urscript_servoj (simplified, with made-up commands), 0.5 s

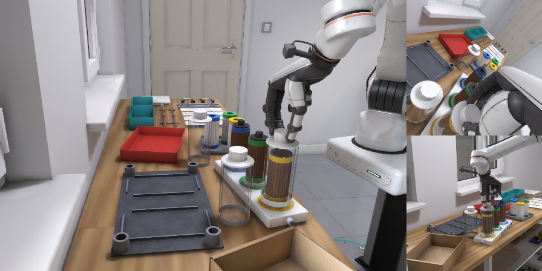R joints -28 14 98 -65 107 92, 533 116 229, -1 0 -100, -1 -100 0, 34, tips 22 38 176, 34 93 178, 9 93 178, -14 58 85, -30 58 76. Torso joints 468. Base. Camera 1004 759 484, -35 -87 -33, -93 37 3
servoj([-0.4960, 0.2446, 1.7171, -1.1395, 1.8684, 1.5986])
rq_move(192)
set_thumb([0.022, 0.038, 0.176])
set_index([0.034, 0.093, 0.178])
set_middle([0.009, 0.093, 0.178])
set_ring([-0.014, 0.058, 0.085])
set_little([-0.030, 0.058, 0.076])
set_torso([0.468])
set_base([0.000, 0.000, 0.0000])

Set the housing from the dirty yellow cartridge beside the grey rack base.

servoj([-0.4559, -0.0873, 2.1056, -1.0101, 1.0903, 1.1610])
rq_move(220)
set_thumb([0.025, 0.075, 0.163])
set_index([0.031, 0.076, 0.172])
set_middle([0.009, 0.075, 0.171])
set_ring([-0.014, 0.061, 0.079])
set_little([-0.030, 0.059, 0.072])
set_base([0.000, 0.000, -0.0004])
